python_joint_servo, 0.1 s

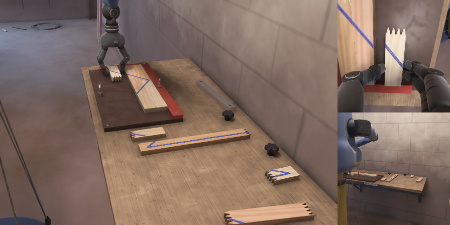R joints 87 -6 -112 85 -68 -1 11, 647 255 867, -1 -1 -100, -99 16 1, 39, tips 0 -31 176, 15 30 178, -15 31 178. Torso joints 825. Base. Camera 203 -1236 1475, 39 79 -48, 90 -43 2
arm.servo_j([1.520, -0.109, -1.956, 1.484, -1.194, -0.010, 0.190])
arm.gripper.move(0.039)
arm.move_thumb(0.000, -0.031, 0.176)
arm.move_index(0.015, 0.030, 0.178)
arm.move_middle(-0.015, 0.031, 0.178)
torso.move(0.825)
base.move(0.000, 0.000, 0.000)

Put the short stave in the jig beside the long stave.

arm.servo_j([1.514, -0.109, -1.960, 1.483, -1.190, -0.016, 0.189])
arm.gripper.move(0.024)
arm.move_thumb(0.000, -0.010, 0.169)
arm.move_index(0.015, 0.013, 0.173)
arm.move_middle(-0.015, 0.014, 0.173)
